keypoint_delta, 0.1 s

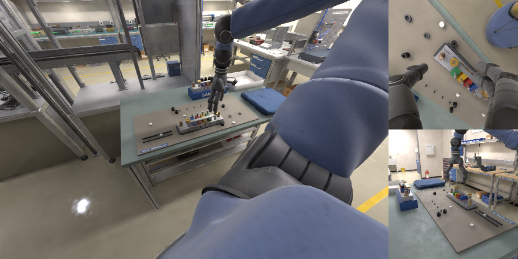R 131 431 655, 1 100 0, -46 0 -89, 109, tips 0 -70 177, 15 63 178, -15 61 178. Base. Head -48 44. Camera 585, 0 70 72, 100 0 0

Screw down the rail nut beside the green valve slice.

R500501499454501496544500506t500509500i500488500m500488500 B500500500 E500500
